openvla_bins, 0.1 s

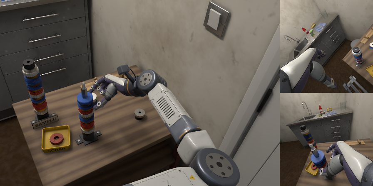R -154 18 875, -75 62 23, -34 -66 67, 42, tips 15 8 125, 15 86 126, 6 44 68, -10 42 60, -22 40 54. L -485 -141 699, -7 73 68, 25 68 -69, 96, tips 15 12 123, 21 -106 124, 4 -106 125, -13 -107 122, -28 -104 102. Base. Camera 828, 7 -73 -68

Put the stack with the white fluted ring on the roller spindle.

136 127 139 127 133 133 111 128 128 128 128 128 128 128 128 128 128 129 129 128 128 129 128 128 128 128 128 128 255 128 128 128 128 128 128 128 128 128 128 128 128 128 128 128 128 128 128
